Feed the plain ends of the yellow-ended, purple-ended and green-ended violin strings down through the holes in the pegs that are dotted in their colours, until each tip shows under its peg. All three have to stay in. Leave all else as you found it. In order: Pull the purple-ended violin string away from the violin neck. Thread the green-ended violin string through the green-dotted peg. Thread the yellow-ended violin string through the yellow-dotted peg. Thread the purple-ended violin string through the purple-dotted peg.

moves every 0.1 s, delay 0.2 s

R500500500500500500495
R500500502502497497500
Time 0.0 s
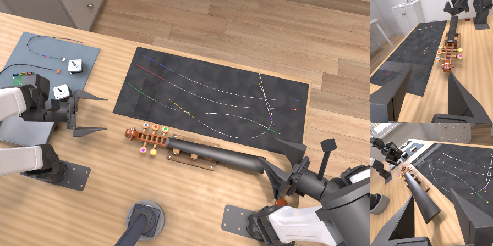C571 R557664285427537558568530567075 L449663308594533510494544411075

R501500506504493493495
R502500511507488487500
R503501514509485482495
R502502517511481478500
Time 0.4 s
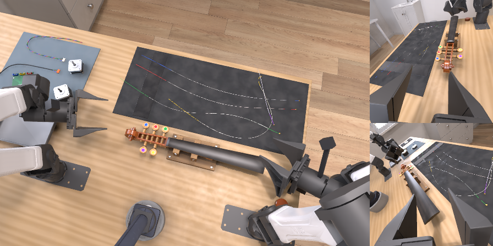C571 R556664286426538555566525571066 L449663308594533510494544411075

R502503520513477474495
R503503523516474470500
R504503524517473469496
R504503526518471469500
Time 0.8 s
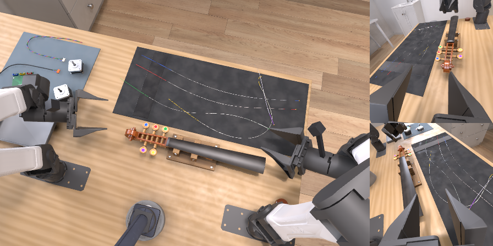C571 R557664293426552542548497588056 L449663308594533510494544411075

R504503527519470469495
R505504527518471471500
R506506527518471471496
R506506528518471472500
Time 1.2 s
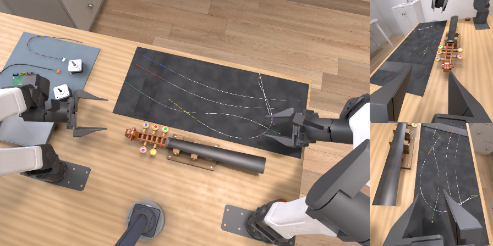C571 R557665303437571531505463593047 L449664308594533510494544411075

R506506529519470472495
R506507530519471472500
R506509532520471471500
R506509533521472472500
